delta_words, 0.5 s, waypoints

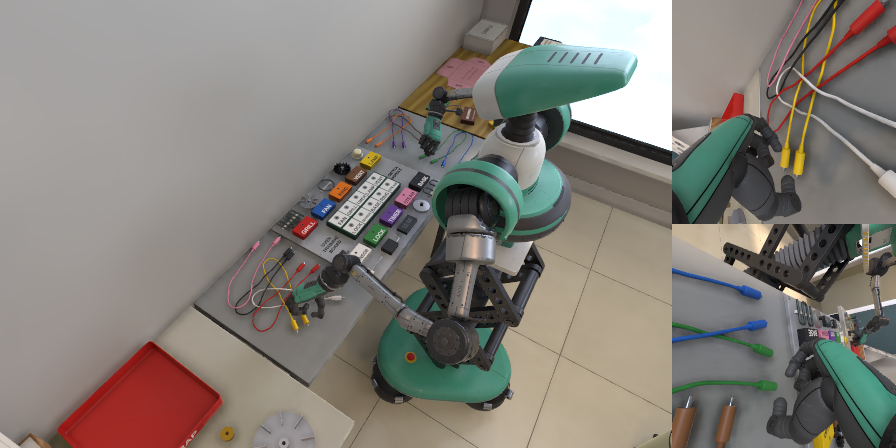R 349 1090 1360, -44 90 -5, 13 1 -99, 17, tips 17 25 106, 17 69 107, 6 43 74, -10 40 66, -22 39 59. L -83 1094 622, -7 90 -44, 98 0 -18, 19, tips 16 -23 107, 17 -71 108, 6 -43 74, -10 -40 66, -22 -39 60. Base. Camera 1942, 0 75 67, 100 0 0

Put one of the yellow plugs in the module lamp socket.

R left 1 down 23 near 3 ccw 1 open 1t500500500i500501500m500500500r500500500l501500500 L left 8 down 3 near 25 tipaway 3 ccw 12 close 4t500497499i500503499m500500499r500500499l501500500 B500500500
